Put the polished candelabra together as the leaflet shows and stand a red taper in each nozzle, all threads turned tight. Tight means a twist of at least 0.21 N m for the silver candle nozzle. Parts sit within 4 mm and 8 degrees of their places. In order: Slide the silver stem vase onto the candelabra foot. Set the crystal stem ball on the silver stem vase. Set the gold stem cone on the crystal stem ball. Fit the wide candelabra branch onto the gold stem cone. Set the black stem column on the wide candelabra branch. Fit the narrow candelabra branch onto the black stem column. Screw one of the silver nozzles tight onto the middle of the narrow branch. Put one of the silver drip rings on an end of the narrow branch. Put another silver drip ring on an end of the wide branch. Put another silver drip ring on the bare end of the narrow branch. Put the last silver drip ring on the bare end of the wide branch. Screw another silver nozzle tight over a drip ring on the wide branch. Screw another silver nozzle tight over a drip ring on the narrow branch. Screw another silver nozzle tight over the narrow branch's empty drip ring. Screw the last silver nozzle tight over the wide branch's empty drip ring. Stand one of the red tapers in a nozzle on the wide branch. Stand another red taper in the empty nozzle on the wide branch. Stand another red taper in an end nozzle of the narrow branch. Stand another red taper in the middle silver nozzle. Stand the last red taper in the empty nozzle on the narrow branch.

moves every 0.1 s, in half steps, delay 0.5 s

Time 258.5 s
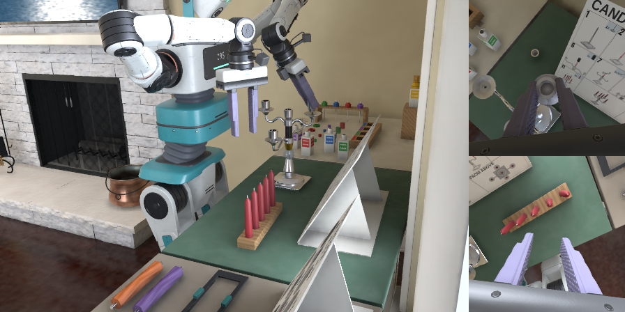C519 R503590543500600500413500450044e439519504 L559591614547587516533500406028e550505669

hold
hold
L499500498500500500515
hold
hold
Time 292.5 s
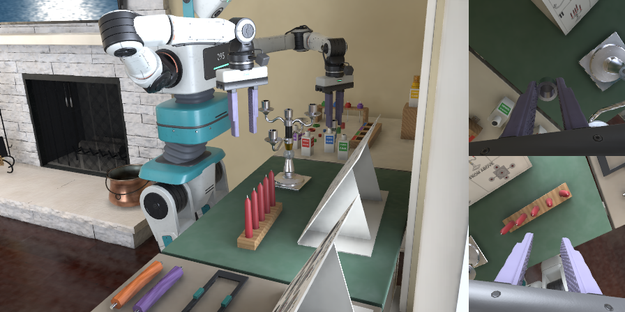C519 R503591543500600500413500450044e439519504 L580614639501600500414500449030e562546712

L440500533500466500500
L453510527501472502500
L469512519501480502500
L485508509501490502500
hold
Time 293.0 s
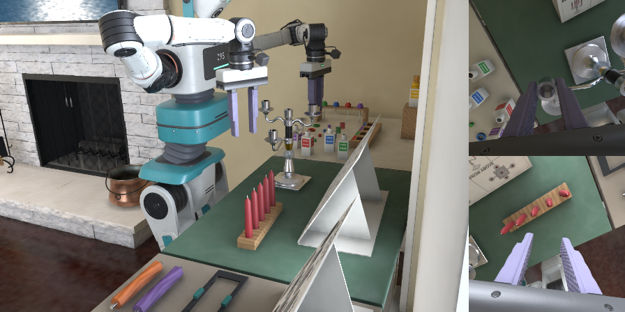C519 R503590543500600500413500450044e439519504 L564603646500600500437500422030e557542720

hold
hold
L502502499
L505504497
L507506497
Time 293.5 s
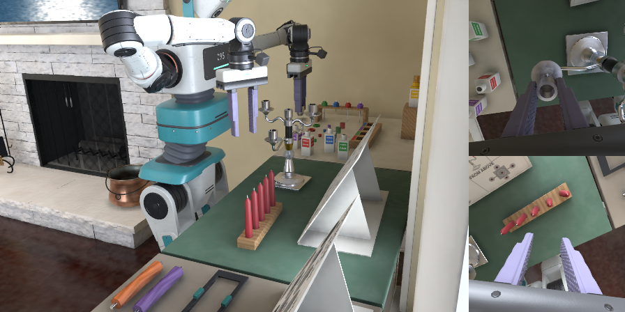C519 R503590543500600500413500450044e439519504 L553604652500600500457501410030e554543727

L507506497
L505506497
L505508497
L504508498
L502510499
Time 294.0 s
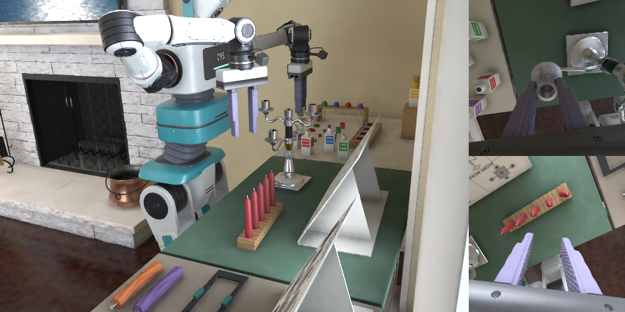C519 R503590543500600500413500450044e439519504 L554605652500600501456501410030e554543727

L500510500
L499510498
L500508500
hold
hold
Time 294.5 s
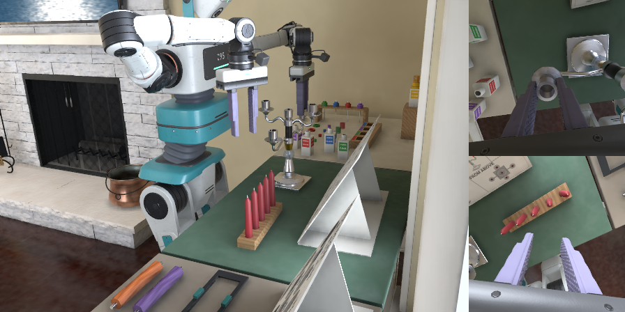C519 R503590543500600500413500450044e439519504 L555607651500600500456501410030e554544726

L501502497498544501500
L501502497498588501500
L499502498500602500500e500498500
L499502498500604500500
L499502498498606501500
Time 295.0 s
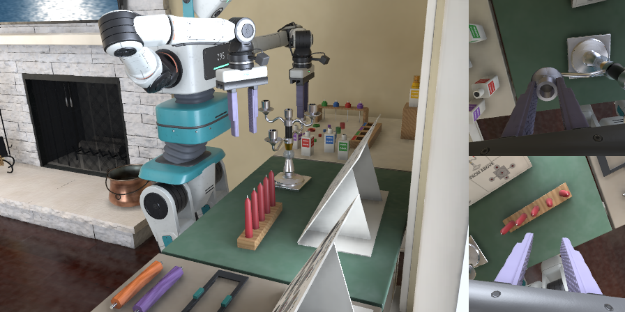C519 R503590543500600500413500450044e439519504 L555609651500600501456501410030e554545726

L499502498500606500500
L499502498500606500500
L499502498501604502500e501502502
L499502498501604502500
L499502498501606502500
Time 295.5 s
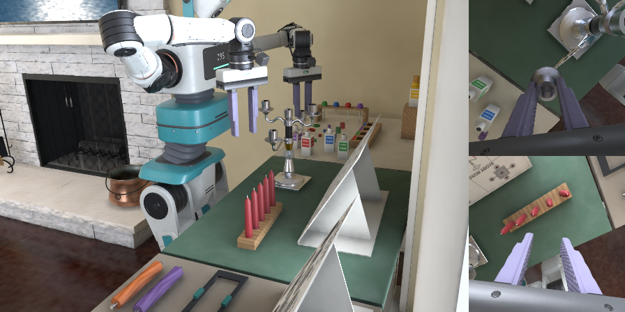C519 R503590543500600500413500450044e439519504 L555609651500600500404501471030e554545726

L499502498501606502500e501500497
L499502498500604500500
L499502498500604500500
L502502499501604502500
L501502497500604500500e502502495
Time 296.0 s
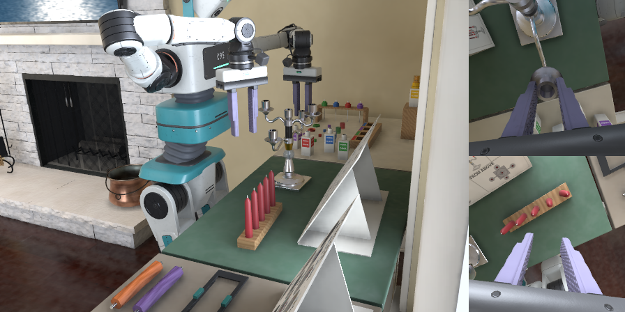C519 R503590543500600500413500450044e439519504 L555609651501600500424500565030e554546726

L501502497502604499500
L501502497502606499500
L501502497500606500500
L501502497500604500500e500498500
L501502497500598500511
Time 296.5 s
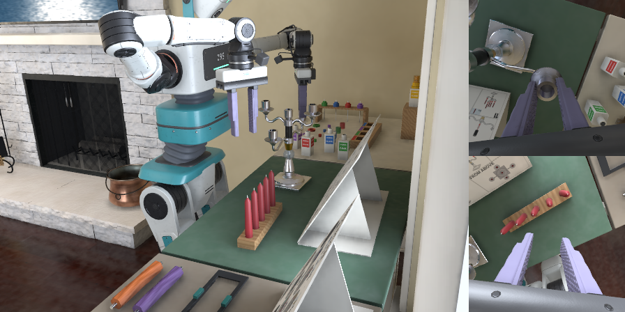C519 R503590543500600500413500450044e439519504 L555609651500600500513500599030e554547726

L501502497500560500500
L501502497500520500500
hold
L500500500500494500500
L499500503500456500500
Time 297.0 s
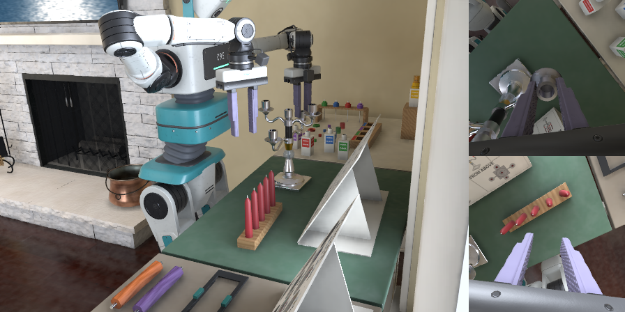C519 R503590543500600500413500450044e439519504 L555609651500600500590500544030e554548726

L500500500500418500500
L500500500500402500500
L500500500500398500500e499490498
L500500500500396500500
L500498500500398500500
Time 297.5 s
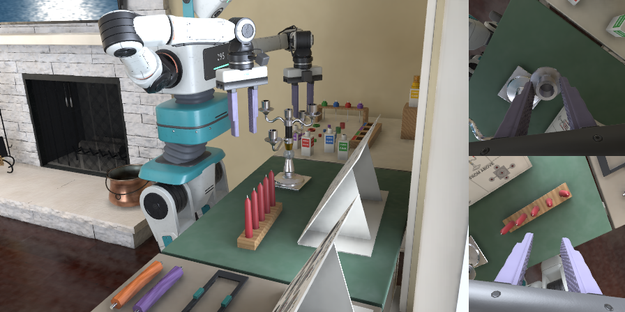C519 R503590543500600500413500450044e439519504 L555609651500600500594500533041e555548726

L500500500500398500500
L500500500500398500500
L500500500500398500500
L500500500500398500500e499494503
L500500500500398500500
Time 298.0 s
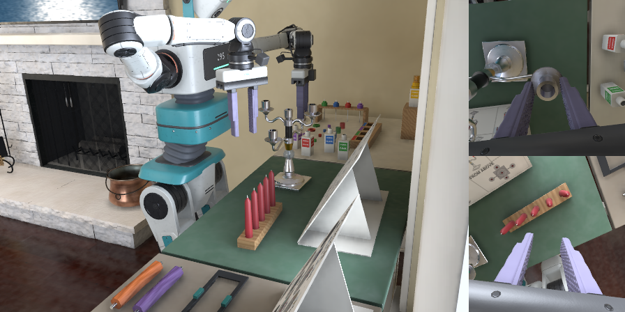C519 R503590543500600500413500450044e439519504 L555609651500600500528500596041e555547726

L500500500499398498500
L500500500499398498500e498492501
L500500500500398500500
L500500500498396501500
L500500500498396501500
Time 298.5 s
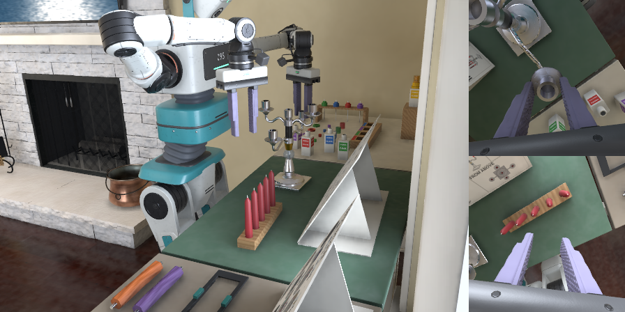C519 R503590543500600500413500450044e439519504 L555609651500600500436500577041e555547726

L500500500500398500500
L500500500500398500500e499494503
L500500500500398500500
L500500500500398500500
L500500500500398500500
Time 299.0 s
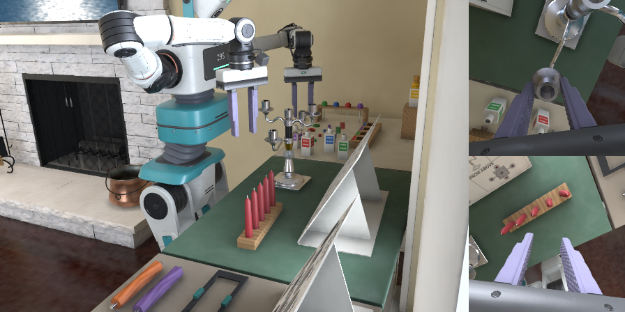C519 R503590543500600500413500450044e439519504 L555609651500600500401500489041e554546726

L500500500500398500500e498492501
L500500500500398500500
L500500500501398497500
L500500500500398500500
L500500500500406500500
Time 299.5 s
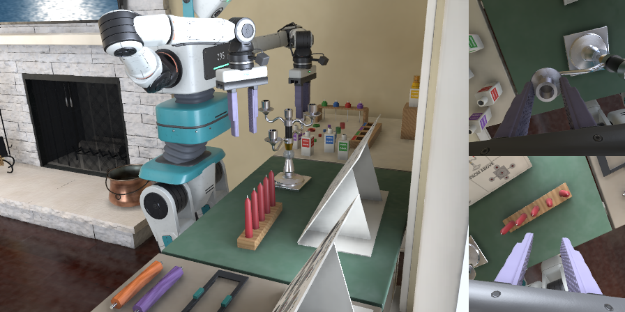C519 R503590543500600500413500450044e439519504 L555609651500600500454500411041e554545726

L500500500500442500500
L500500500500480500500
hold
L500500500500500500476
hold
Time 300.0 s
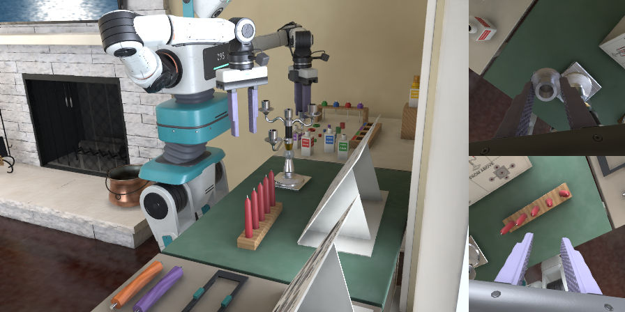C519 R503590543500600500413500450044e439519504 L555609651500600500548500412041e554544726

hold
hold
hold
hold
L500500500500546500500e498492501
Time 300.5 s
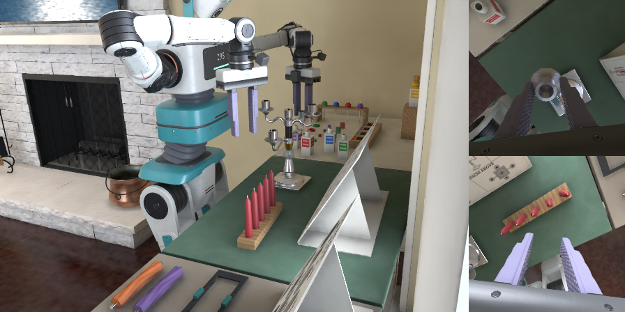C519 R503590543500600500413500450044e439519504 L555609651500600500562500422041e554544726

L502500499500594500500
L502500499500608500500
L502500499500608500500
L501500497500610500500
L501500497500610500500
L501500497500610500500e501498497
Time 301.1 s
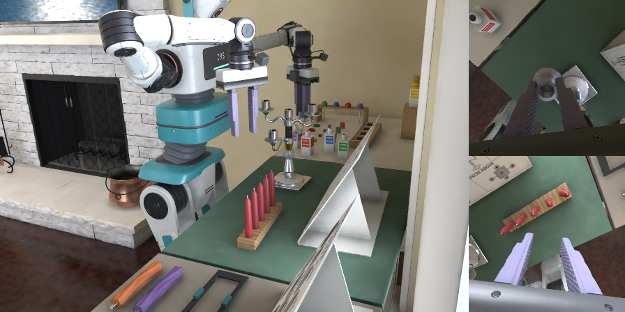C519 R503590543500600500413500450044e439519504 L555609651500600500541500409029e554544726

L501500497500610500500
L499500498500608500500
L500500500500608500500
L500500500500610500500
L500500500500610500500e499498498
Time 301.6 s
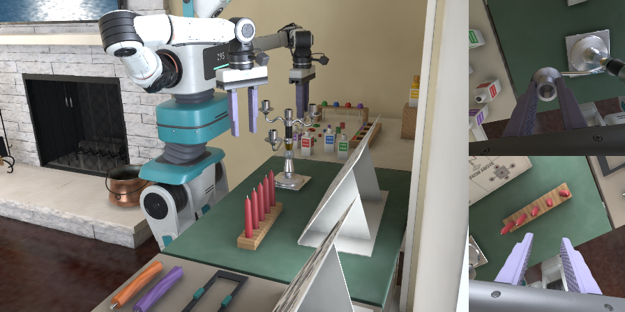C519 R503590543500600500413500450044e439519504 L555609651500600500442500419029e554545726

L500500500500610500500
L500500500500610500500
L500500500500608500500
L500500500501608502500e502500495
L502502499502610499500
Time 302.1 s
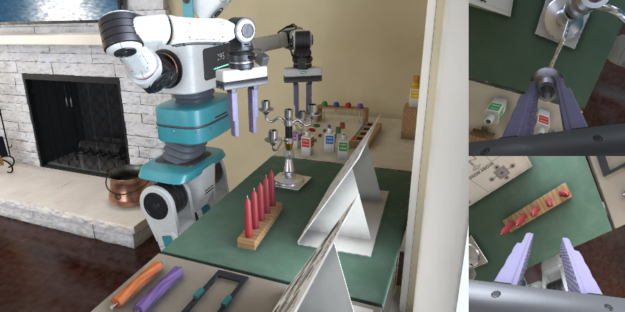C519 R503590543500600500413500450044e439519504 L555609651500600500401500510028e554546726

L502500499500610500500
L502500499500610500500
L502500499500610500500e500498500
L502502499500608500500
L501502497500608500500
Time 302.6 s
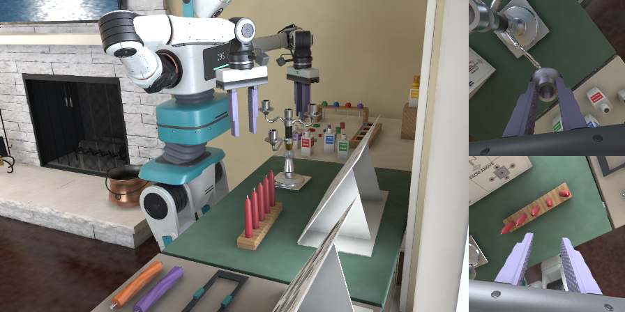C519 R503590543500600500413500450044e439519504 L555609651500600500459500591028e554547726

L501502497502610499500
L501502497500602500513
L501500497500564500500
hold
hold
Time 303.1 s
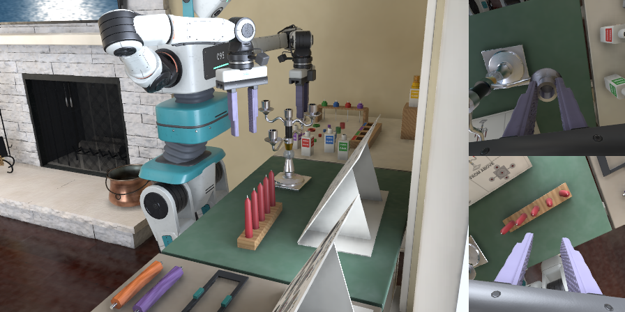C519 R503590543500600500413500450044e439519504 L555609651500600500558500581028e554547726

hold
hold
L500502500500492500500
L500502500500454500500e498492505
L500500500500412500500
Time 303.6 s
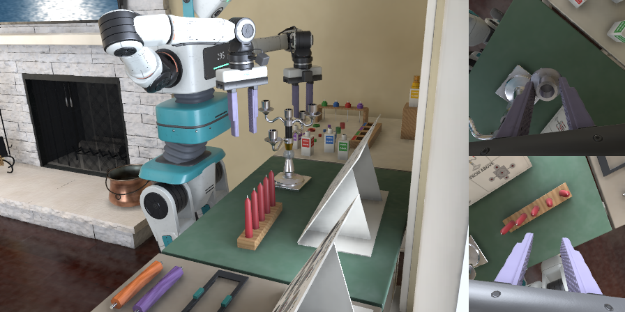C519 R503590543500600500413500450044e439519504 L555609651500600500594500534041e555549726

L500498500500394500500
L500500500500392500500
L500500500499392498500e498492501
L500500500499390498500
L498500501500390500500
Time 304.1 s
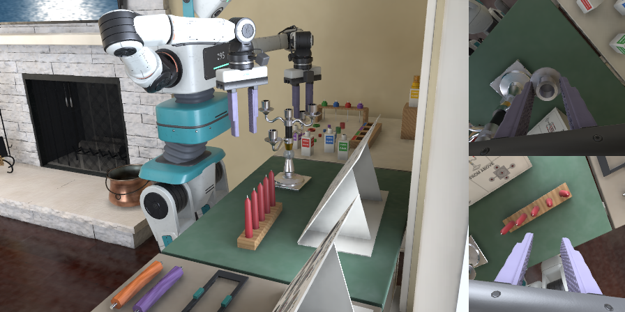C519 R503590543500600500413500450044e439519504 L555609651500600500583500556041e555548726

L500500500498390501500
L500500500498392501500
L500500500500392500500e500494500
L500500500500390500500
L500500500500390500500
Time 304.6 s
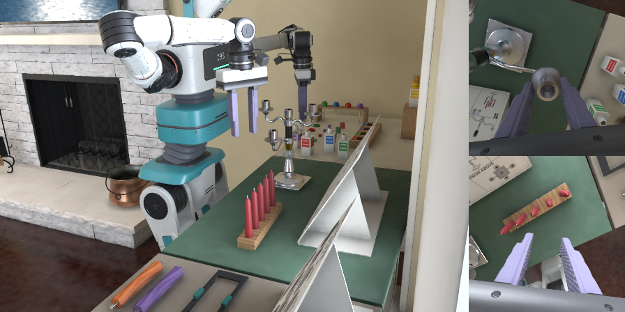C519 R503590543500600500413500450044e439519504 L555609651501600500493500600041e555547726

L500500500500392500500
L500500500500392500500e499494503
L500500500499390498500
L500500500499390498500
L500500500498392501500e497492499
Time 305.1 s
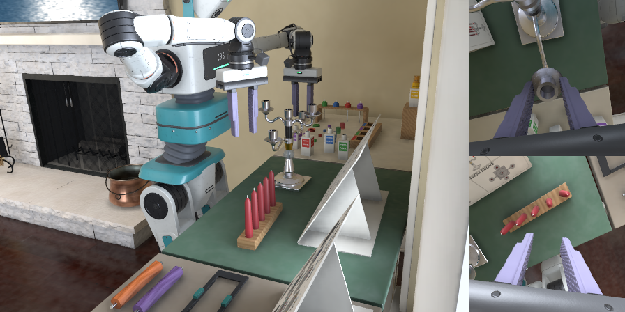C519 R503590543500600500413500450044e439519504 L555609651500600500410500543041e555546726

L500500500498392501500
L500500500500390500500
L500500500500390500500
L500500500500392500500
L500500500500392500500
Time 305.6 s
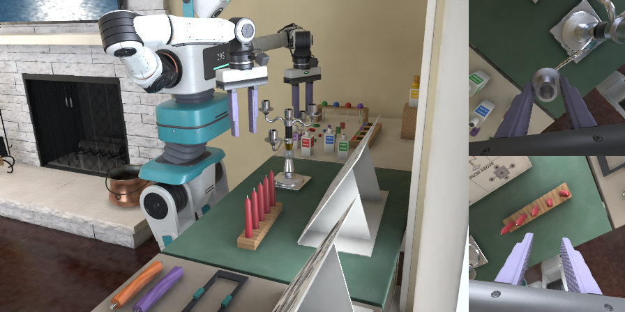C519 R503590543500600500413500450044e439519504 L555609651500600500417500444041e554546726

L500500500500390500500e500492496
L500500500500390500500
L500500500500392500500
L500500500500398500500
L500500500500436500500
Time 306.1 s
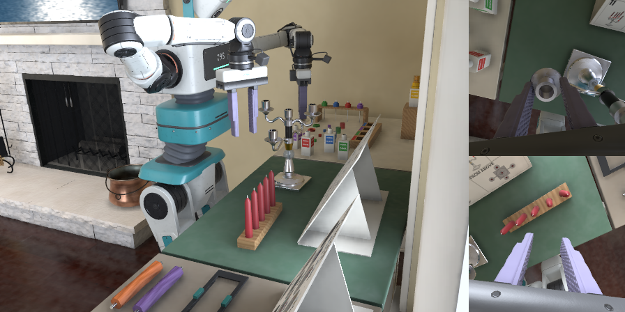C519 R503590543500600500413500450044e439519504 L555609651500600500507500400041e554545726

hold
hold
L500500500500500500476
hold
hold
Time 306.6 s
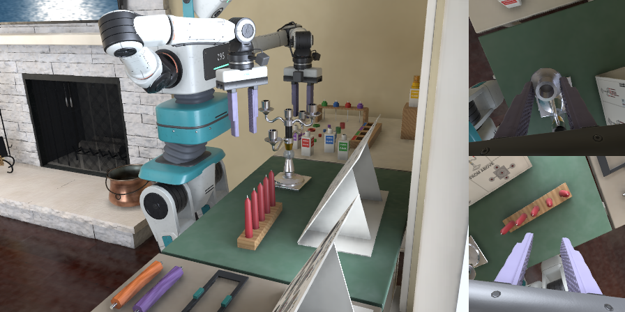C519 R503590543500600500413500450044e439519504 L555609651500600500587500450041e554544726

hold
hold
hold
hold
hold
L500500500500548500500e499492498
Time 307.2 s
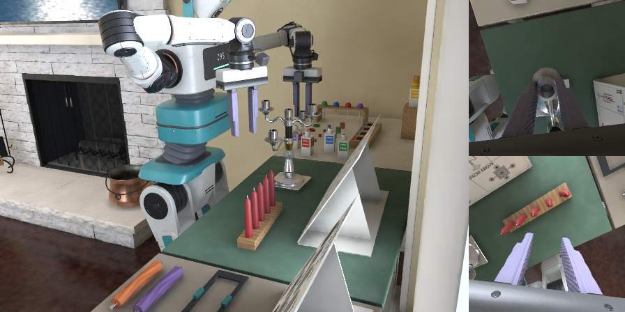C519 R503590543500600500413500450044e439519504 L555609651500600500589500454028e554544726

L500500500500594500500
L500500500500608500500
L502500499502608499500
L502500499502608499500
L502500499500610500500
L502500499500610500500e499496498
L502500499500610500500
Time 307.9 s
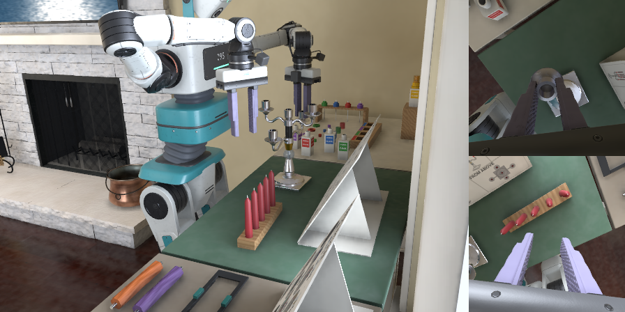C519 R503590543500600500413500450044e439519504 L555609651500600500559500419028e554543727

L501500497500608500500
L501500497500608500500
L501500497502610499500
L501500497502610499500e503498496
L501500497500610500500
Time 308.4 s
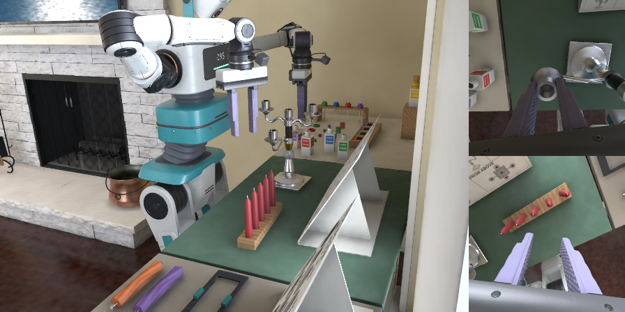C519 R503590543500600500413500450044e439519504 L555609651500600500460500409028e554545726

L501500497500610500500
L501500497500608500500
L499500498500608500500
L499500498500610500500e500496496
L499500498501610502500
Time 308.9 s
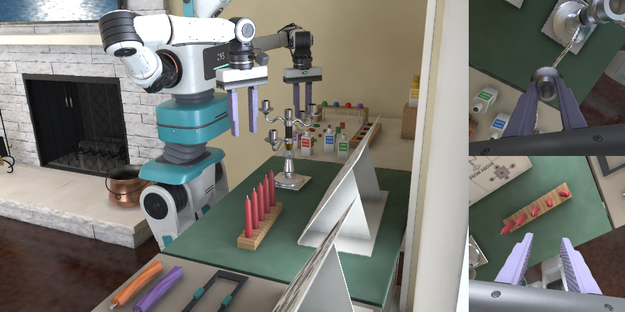C519 R503590543500600500413500450044e439519504 L555609651500600500401500489028e554546726

L499500498501610502500
L499500498500610500500
L499500498502610499500
L499500498502610499500e503498496
L499500498500608500500
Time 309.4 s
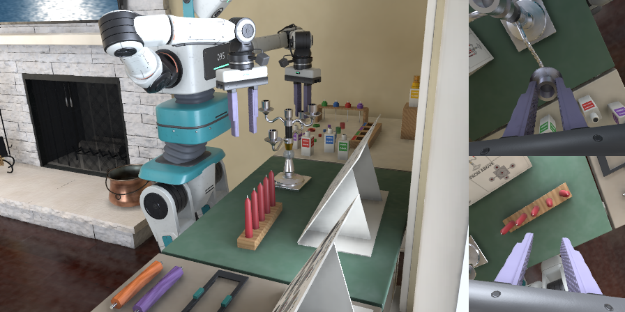C519 R503590543500600500413500450044e439519504 L555610651500600500441500581028e554546727

L499500498502608499500
L499500498502610499500
L500500500500602500513
L500500500500564500500
hold
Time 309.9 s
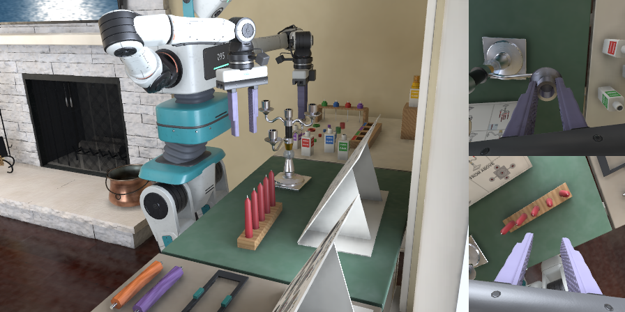C519 R503590543500600500413500450044e439519504 L555610651500600500540500592028e554547726

hold
hold
hold
L500500500500492500500e500492496
L500500500500454500500e500490496
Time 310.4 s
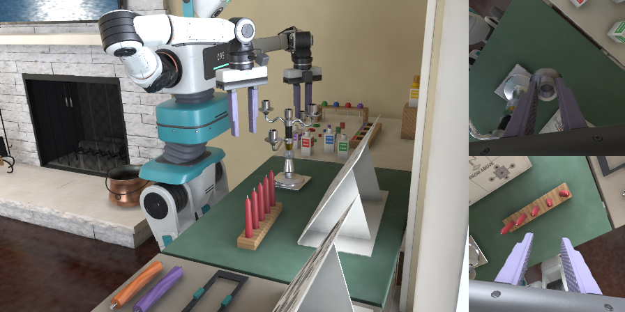C519 R503590543500600500413500450044e439519504 L555610651500600500594500534033e554549726

L500500500500412500500
L498500501500394500500
L498500501500392500500
L500500500500392500500e500496500
L502500499500390500500
L500500500500390500500
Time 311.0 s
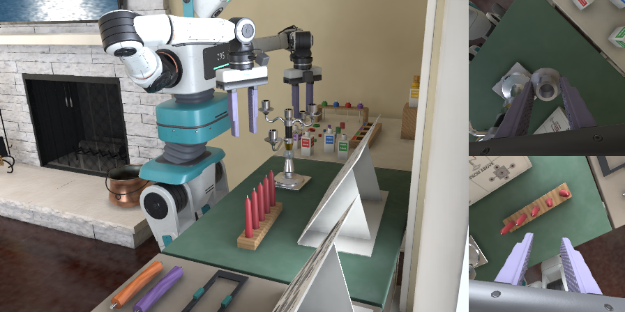C519 R503590543500600500413500450044e439519504 L555610651500600500587500548041e555548726

L500500500498390501500e496494506
L500500500497392499500
L500500500500392500500
L500502500500390500500
L500500500500390500500
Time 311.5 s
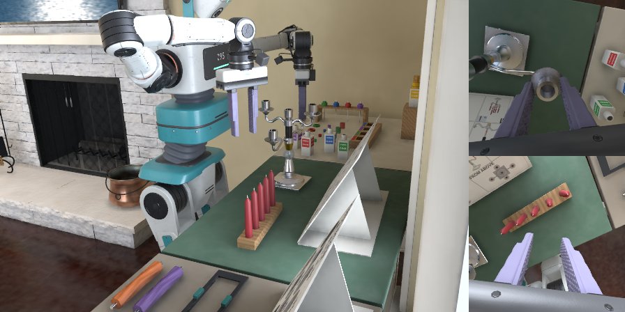C519 R503590543500600500413500450044e439519504 L555610651500600500503500600041e555547726

L498500501500392500500e499494503
L500500500500392500500
L500500500500390500500
L500500500499390498500e498494501
L500500500499392498500
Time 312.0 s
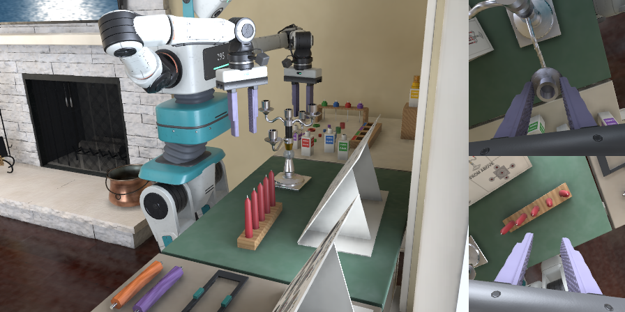C519 R503590543500600500413500450044e439519504 L555610651500600500415500553041e555547726

L500500500500392500500
L500500500500390500500
L500500500500390500500e500496500
L500500500500392500500
L500500500499392498500
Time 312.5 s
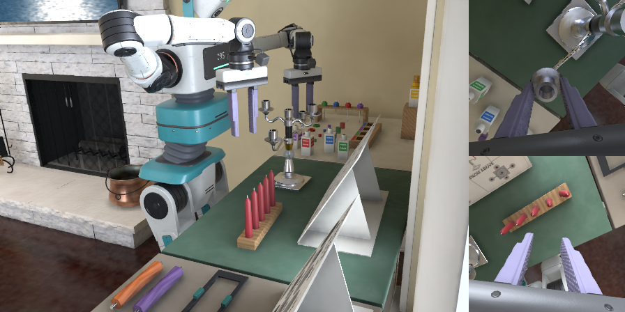C519 R503591543500600500413500450044e439519504 L555610651500600500412500453041e554545726

L500500500499390498500e498492501
L500500500500390500500
L500500500500390500500
L500500500500398500500
L500500500500438500500
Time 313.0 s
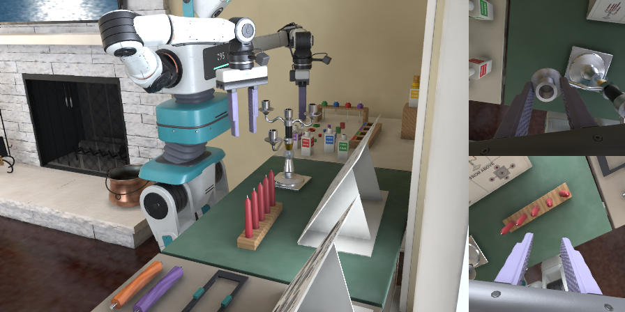C519 R503590543500600500413500450044e439519504 L555610651500600500496500400041e554545726

L500500500500480500500
hold
L500500500500500500476
hold
hold
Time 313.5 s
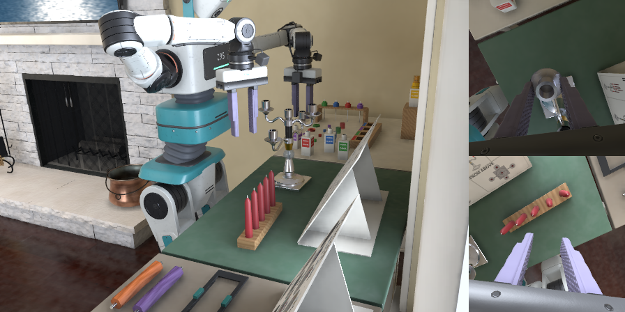C519 R503590543500600500413500450044e439519504 L555610651500600500584500445041e554544726

hold
hold
hold
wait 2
L500500500500546500500e499498503
L500500500500594500500
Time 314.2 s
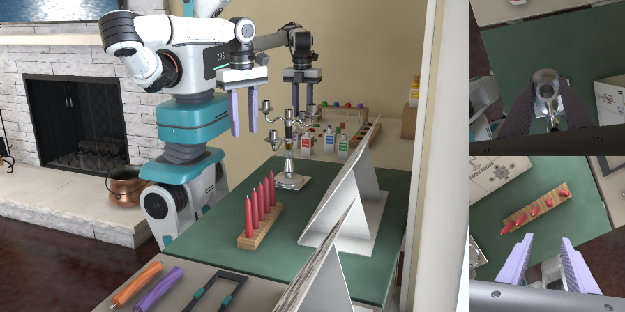C519 R503590543500600500413500450044e439519504 L555610651500600500589500454029e554544726

L500500500500608500500
L500500500500608500500e499498498
L500500500500610500500
L502500499501610502500
L502500499501610502500
L501500497500608500500
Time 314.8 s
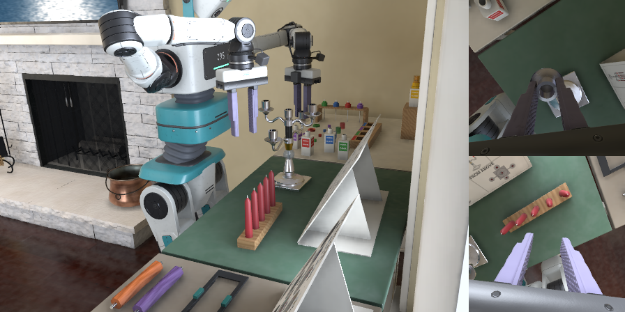C519 R503590543500600500413500450044e439519504 L555610651500600500559500419028e554544726

L501500497500608500500e501498497
L501500497500610500500
L501500497500610500500
L501500497500610500500
L501500497500610500500
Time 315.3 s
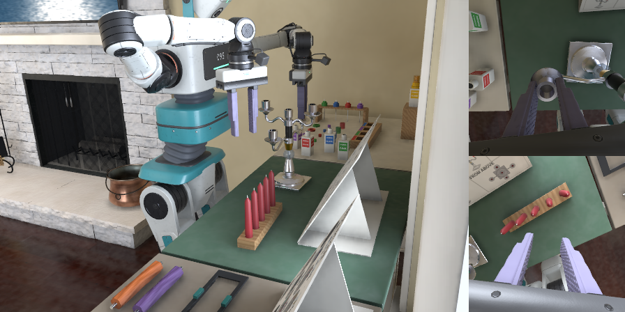C519 R503590543500600500413500450044e439519504 L555610651500600500460500408028e554545726

L501500497500610500500e501498497
L499500498500608500500
L499500498500608500500
L499500498500610500500
L499500498500610500500e501498497
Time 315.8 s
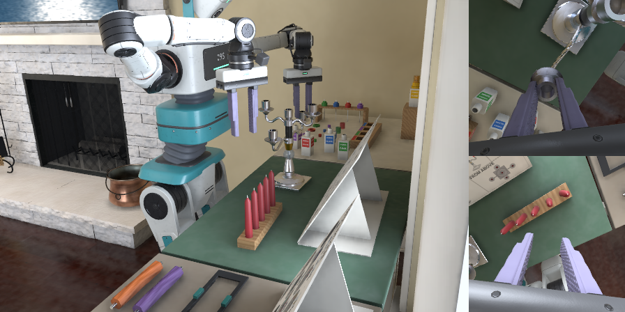C519 R503590543500600500413500450044e439519504 L555610651500600500401500489028e554546726

L499500498500610500500
L499500498500606500500
L499500498500588500500
L499500498500570500500
L499500498500562500500
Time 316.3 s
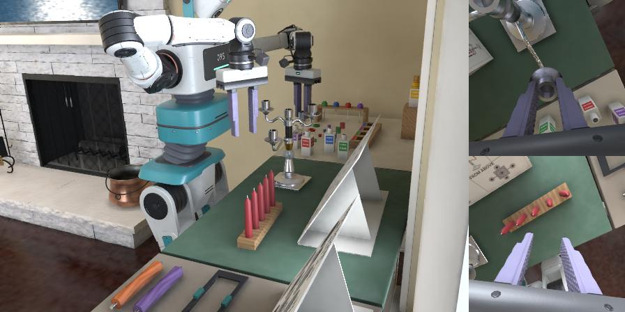C519 R503590543500600500413500450044e439519504 L555610651500600500441500580028e554547726

L499500498500562500500
L499500498500562500500e500496500
L499500498500562500500
L499500498500564500500
L499500498500562500500
